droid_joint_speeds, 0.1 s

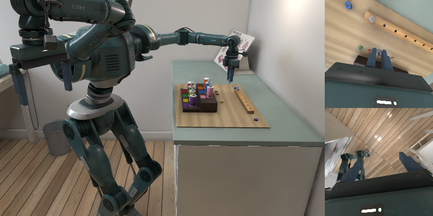R joints 122 -11 85 94 57 98 92, 340 -486 338, 0 0 -100, 0 -100 0, 110. L joints 66 86 -66 83 -92 90 -138, 391 572 110, 1 0 -100, 70 -71 0, 16. Torso joints 373. Base. Camera 934 -822 568, -54 74 -40, 81 59 0

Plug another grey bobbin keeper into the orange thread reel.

[0.00, 0.00, 0.00, 0.00, 0.00, 0.00, 0.00, 0.00, 0.02, 0.54, 0.10, 0.97, 0.25, 0.09, 0.48, 0.90, 0.000, 0.000, 0.000, 0.00]
